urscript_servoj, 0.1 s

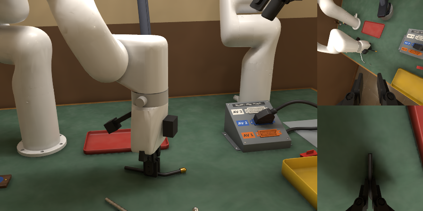R joints 134 -18 -97 155 -40 29 -157, 296 -97 845, 0 0 -100, -77 64 0, 7. L joints 19 -28 -5 127 32 83 -162, 351 129 1185, -15 -53 -83, -17 85 -51, 30. Camera 891 -279 1214, -89 30 -35, 33 95 -2
servoj([2.3451, -0.3201, -1.6928, 2.7057, -0.7030, 0.5023, -2.7361]) # right
rq_move(236) # right
servoj([0.3296, -0.4872, -0.0810, 2.2119, 0.5508, 1.4496, -2.8335]) # left
rq_move(169) # left

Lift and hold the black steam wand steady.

servoj([2.1640, -0.3526, -1.5087, 2.7182, -0.6954, 0.5392, -2.7368]) # right
rq_move(255) # right
servoj([0.3402, -0.4896, -0.0575, 2.2642, 0.5671, 1.3925, -2.8356]) # left
